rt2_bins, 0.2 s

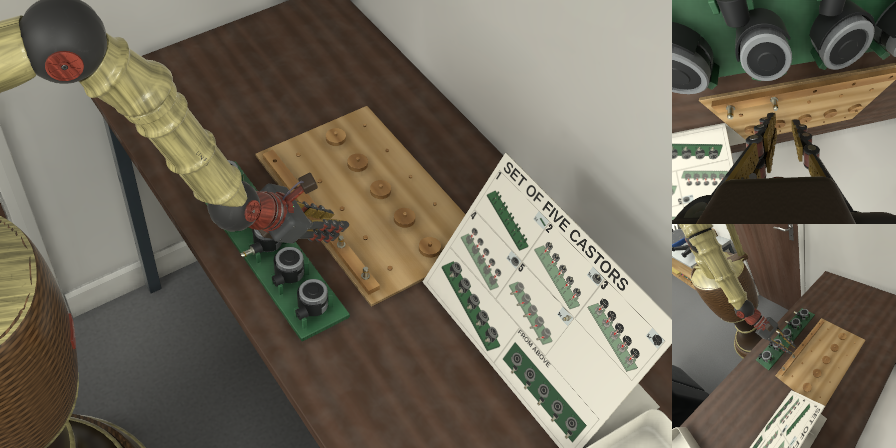R 680 86 97, 63 33 -71, -30 94 17, 25. Base. Camera 432 -1048 1491, 14 62 -77, 97 -23 -1

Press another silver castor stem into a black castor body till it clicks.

0 137 127 119 108 120 152 207 128 128 128
